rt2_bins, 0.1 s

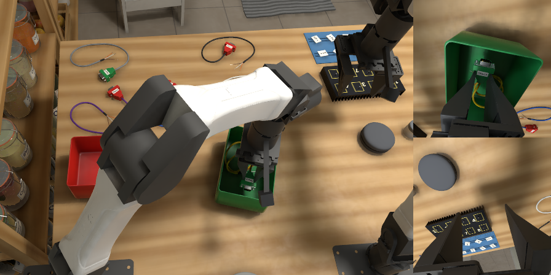R 399 -294 122, 5 2 -100, 4 100 2, 75. L 234 -38 51, 1 -1 -100, 28 96 -1, 20. Camera -54 139 719, 50 -12 -86, -8 -99 9

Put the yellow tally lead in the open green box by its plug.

0 128 128 128 128 128 128 0 128 129 120 130 128 128 221
